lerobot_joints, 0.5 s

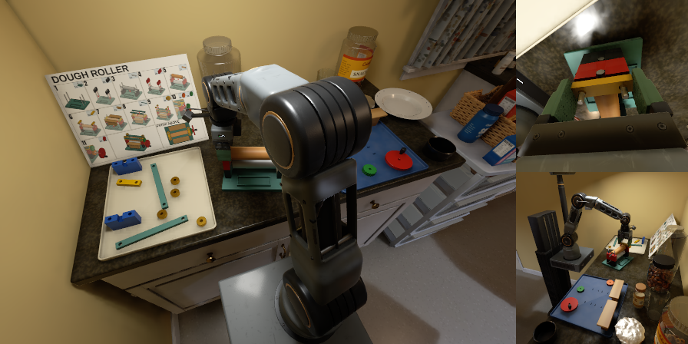R joints -9 17 100 3 62 -63, 498 81 128, 1 4 -100, 95 -32 0, 75. Torso joints 520. Base. Camera 12 143 602, 59 -20 -78, -32 -95 0
{"j1.pos": -9.5, "j2.pos": 16.6, "j3.pos": 100.0, "j4.pos": 2.6, "j5.pos": 62.3, "j6.pos": -63.0, "grip.pos": 80, "t1.pos": 519.6, "forward.pos": 0.0, "left.pos": 0.0, "turn_left.pos": 0.0}

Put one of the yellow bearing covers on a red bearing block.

{"j1.pos": -9.6, "j2.pos": 17.0, "j3.pos": 100.5, "j4.pos": 2.5, "j5.pos": 61.4, "j6.pos": -62.9, "grip.pos": 96, "t1.pos": 519.6, "forward.pos": 0.1, "left.pos": 0.0, "turn_left.pos": 0.0}
